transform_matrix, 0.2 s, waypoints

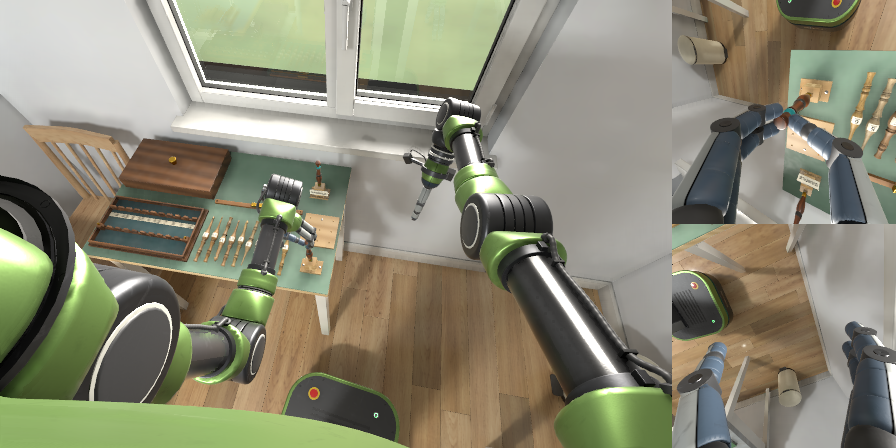R 681 -56 287, 9 1 -100, 99 -14 9, 126, tips 0 -75 146, 12 74 147, -12 74 147. L 489 232 185, 3 -43 -90, -7 90 -43, 6, tips 0 13 145, 12 -10 147, -12 -11 146. Camera 100 21 1034, 48 15 -86, 29 -96 0
right matrix: 0.142 0.985 0.092 0.681 0.989 -0.144 0.013 -0.056 0.026 0.089 -0.996 0.287; gripper: 0.126; thumb: 0.000 -0.075 0.146; index: 0.012 0.074 0.147; middle: -0.012 0.074 0.147
left matrix: -0.997 -0.068 0.033 0.489 -0.075 0.899 -0.432 0.232 0.000 -0.434 -0.901 0.185; gripper: 0.006; thumb: 0.000 0.013 0.145; index: 0.012 -0.010 0.147; middle: -0.012 -0.011 0.146

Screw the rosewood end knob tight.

right matrix: 0.142 0.986 0.092 0.680 0.989 -0.144 0.013 -0.056 0.026 0.089 -0.996 0.287
left matrix: -0.835 0.500 -0.231 0.491 0.551 0.754 -0.359 0.232 -0.005 -0.427 -0.904 0.186; gripper: 0.000; thumb: 0.000 0.006 0.142; index: 0.012 -0.004 0.144; middle: -0.012 -0.007 0.144
